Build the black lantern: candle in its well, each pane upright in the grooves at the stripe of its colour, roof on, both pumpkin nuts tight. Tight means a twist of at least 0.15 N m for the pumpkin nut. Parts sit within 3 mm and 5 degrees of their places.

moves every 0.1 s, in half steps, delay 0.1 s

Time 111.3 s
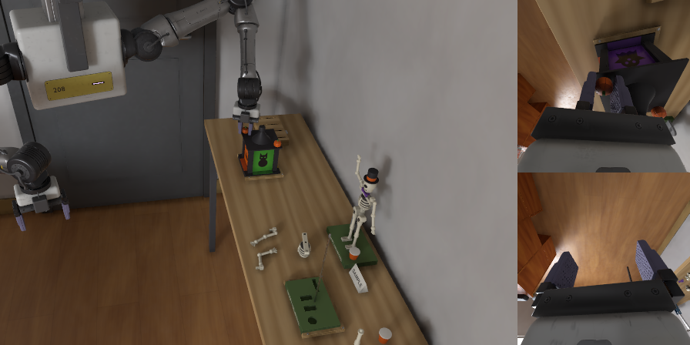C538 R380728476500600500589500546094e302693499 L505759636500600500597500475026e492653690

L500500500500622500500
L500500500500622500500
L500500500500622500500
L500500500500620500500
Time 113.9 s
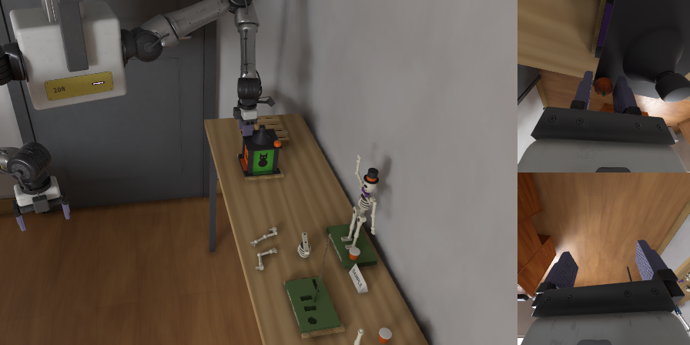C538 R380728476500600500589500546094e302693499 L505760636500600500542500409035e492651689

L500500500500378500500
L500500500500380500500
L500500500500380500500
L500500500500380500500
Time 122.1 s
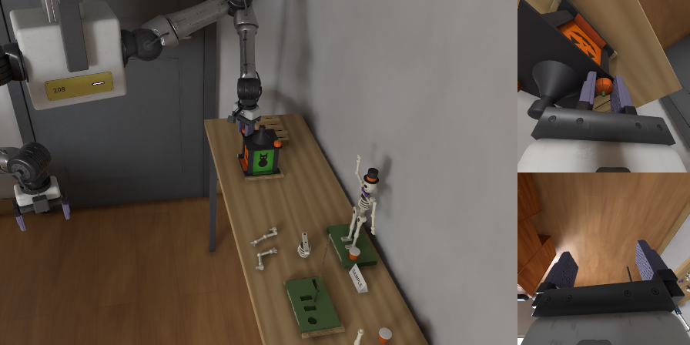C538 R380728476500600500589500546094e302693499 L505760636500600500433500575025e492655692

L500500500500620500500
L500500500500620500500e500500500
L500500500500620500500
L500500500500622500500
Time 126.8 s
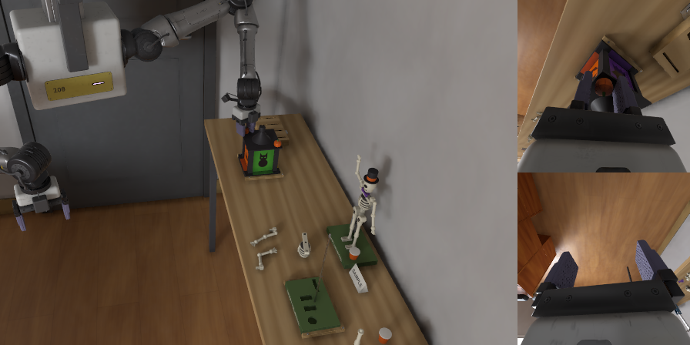C538 R380728476500600500589500546094e302693499 L505760636500600500568500573035e492654690

L500500500500388500500
L500500500500388500500
L500500500500388500500
L500500500500388500500
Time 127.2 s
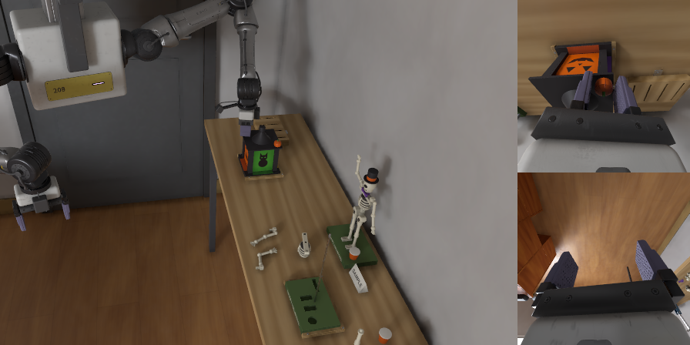C538 R380728476500600500589500546094e302693499 L505760636500600500492500600035e492655692

L500500500500396500477
L500500500498432501500
L500500500498472501500
L500500500500494500500
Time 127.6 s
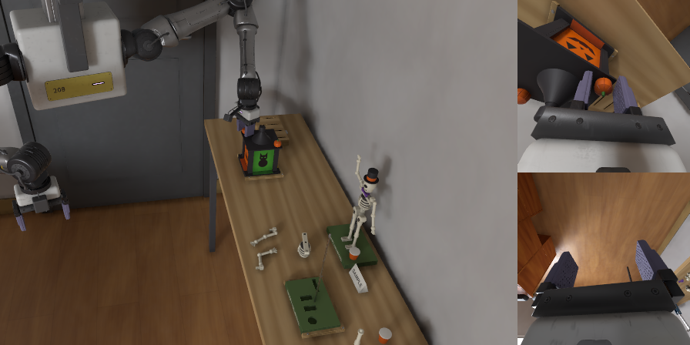C538 R380728476500600500589500546094e302693499 L505760636500600499436500577034e492655692

L500500500500508500500
L500500500500548500500
L500500500500588500500
L500500500502608499500
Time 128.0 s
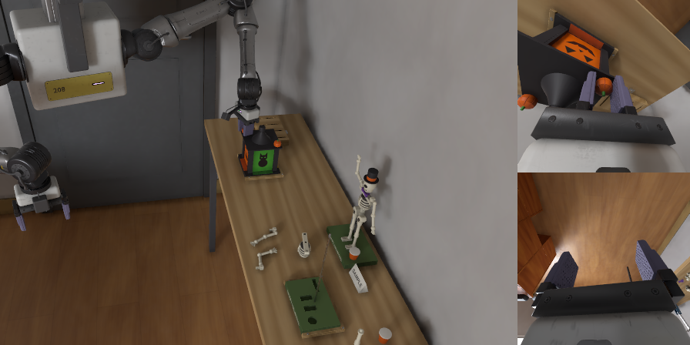C538 R380728476500600500589500546094e302693499 L505760636500600499455501589026e492655692

L500500500502614499500
L500500500500614500500
L500500500500614500500
L500500500500614500500
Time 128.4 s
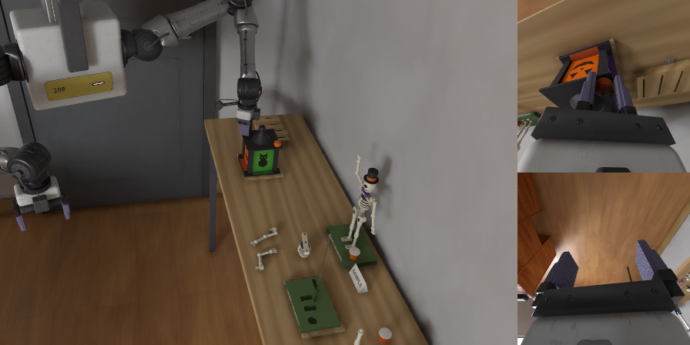C538 R380728476500600500589500546094e302693499 L505760636500600500535500594026e492654691

L500500500500614500500
L500500500500614500500
L500500500500614500500
L500500500500614500500
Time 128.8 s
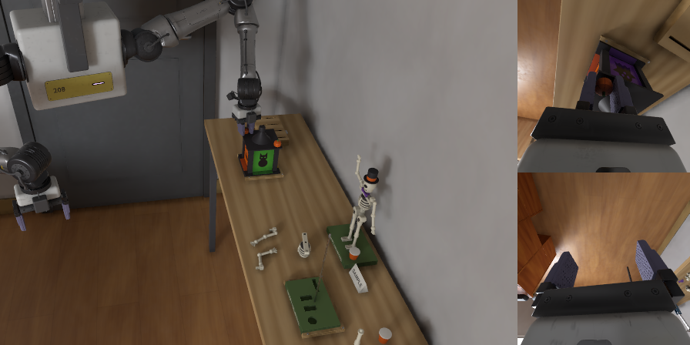C538 R380728476500600500589500546094e302693499 L505760636500600500593500536026e492653690

L500500500500614500500e501502502
L500500500499614498500
L500500500499614498500
L500500500500614500500
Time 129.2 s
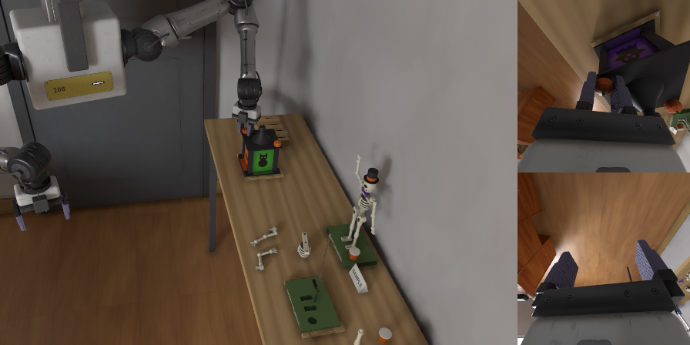C538 R380728476500600500589500546094e302693499 L505760636500600500589500454026e492653690

L500500500500614500500
L500500500499614498500
L500500500499606498500
L500500500500566500500
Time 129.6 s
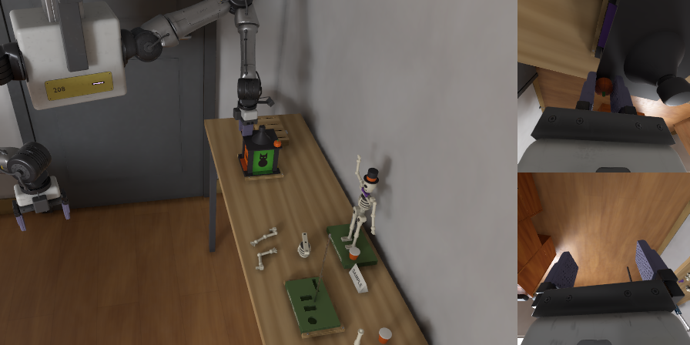C538 R380728476500600500589500546094e302693499 L505760636500600500526500403026e493652689

L500500500500524500500
hold
L500500500500502500500
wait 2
L500500500500526500500
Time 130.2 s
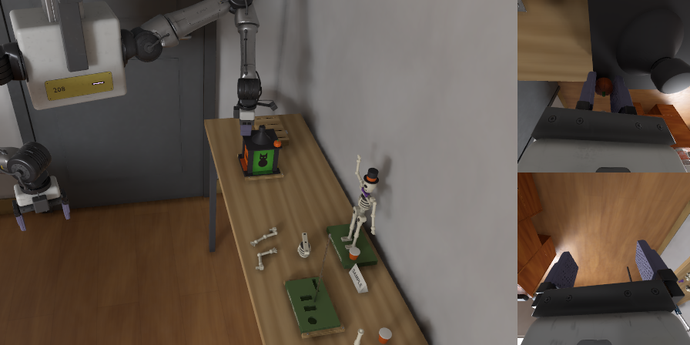C538 R380728476500600500589500546094e302693499 L505760636500600500506500400026e493652688

L500500500500552500500
L500500500500564500500
L500500500500566500500
L499500498500566500500
